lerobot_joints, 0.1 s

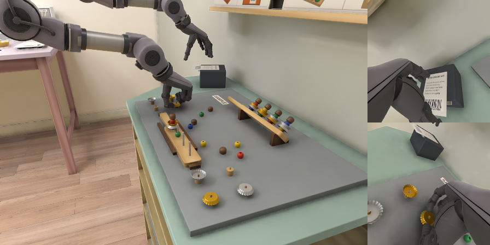R joints -6 -2 85 9 -42 -18, 423 -234 17, 0 0 -100, 98 22 0, 12, tips 15 26 108, 22 63 109, 5 43 71, -11 40 63, -27 38 56. L joints 31 -18 51 155 48 -165, 622 -25 130, 0 0 -100, -100 0 0, 96, tips 15 12 123, 26 -105 124, 5 -106 125, -16 -106 122, -40 -102 103. Torso joints 649. Base. Camera 97 -961 351, 39 81 -45, 90 -44 -2
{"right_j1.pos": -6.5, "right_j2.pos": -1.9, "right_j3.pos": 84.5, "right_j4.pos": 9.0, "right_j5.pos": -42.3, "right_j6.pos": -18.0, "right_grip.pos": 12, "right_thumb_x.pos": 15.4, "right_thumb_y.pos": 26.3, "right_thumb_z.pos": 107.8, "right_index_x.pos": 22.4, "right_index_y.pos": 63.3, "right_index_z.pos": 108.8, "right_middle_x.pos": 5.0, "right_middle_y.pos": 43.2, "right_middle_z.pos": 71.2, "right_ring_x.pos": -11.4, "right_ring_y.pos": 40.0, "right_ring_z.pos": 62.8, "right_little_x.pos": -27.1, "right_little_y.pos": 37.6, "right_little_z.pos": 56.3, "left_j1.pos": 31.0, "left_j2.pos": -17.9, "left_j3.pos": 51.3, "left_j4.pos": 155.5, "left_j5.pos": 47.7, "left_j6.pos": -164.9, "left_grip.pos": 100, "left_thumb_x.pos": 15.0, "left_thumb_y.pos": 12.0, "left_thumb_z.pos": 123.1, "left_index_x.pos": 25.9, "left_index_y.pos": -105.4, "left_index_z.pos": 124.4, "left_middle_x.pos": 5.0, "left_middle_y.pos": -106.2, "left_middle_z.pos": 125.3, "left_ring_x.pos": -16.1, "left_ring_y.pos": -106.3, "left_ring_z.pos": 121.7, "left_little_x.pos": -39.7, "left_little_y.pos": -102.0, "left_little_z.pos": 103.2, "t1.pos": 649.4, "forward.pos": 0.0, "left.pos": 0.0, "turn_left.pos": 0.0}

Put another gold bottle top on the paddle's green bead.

{"right_j1.pos": -6.8, "right_j2.pos": -1.9, "right_j3.pos": 86.0, "right_j4.pos": 8.8, "right_j5.pos": -43.4, "right_j6.pos": -17.7, "right_grip.pos": 0, "right_thumb_x.pos": 15.7, "right_thumb_y.pos": 29.5, "right_thumb_z.pos": 107.2, "right_index_x.pos": 21.4, "right_index_y.pos": 58.5, "right_index_z.pos": 108.1, "right_middle_x.pos": 5.0, "right_middle_y.pos": 43.2, "right_middle_z.pos": 68.9, "right_ring_x.pos": -11.4, "right_ring_y.pos": 40.0, "right_ring_z.pos": 60.4, "right_little_x.pos": -27.1, "right_little_y.pos": 37.6, "right_little_z.pos": 54.9, "left_j1.pos": 30.9, "left_j2.pos": -18.0, "left_j3.pos": 51.3, "left_j4.pos": 155.5, "left_j5.pos": 47.7, "left_j6.pos": -164.9, "left_grip.pos": 100, "left_thumb_x.pos": 15.0, "left_thumb_y.pos": 12.0, "left_thumb_z.pos": 123.1, "left_index_x.pos": 25.9, "left_index_y.pos": -105.4, "left_index_z.pos": 124.4, "left_middle_x.pos": 5.0, "left_middle_y.pos": -106.2, "left_middle_z.pos": 125.3, "left_ring_x.pos": -16.1, "left_ring_y.pos": -106.3, "left_ring_z.pos": 121.7, "left_little_x.pos": -39.7, "left_little_y.pos": -102.0, "left_little_z.pos": 103.2, "t1.pos": 649.4, "forward.pos": 0.1, "left.pos": 0.1, "turn_left.pos": 0.0}
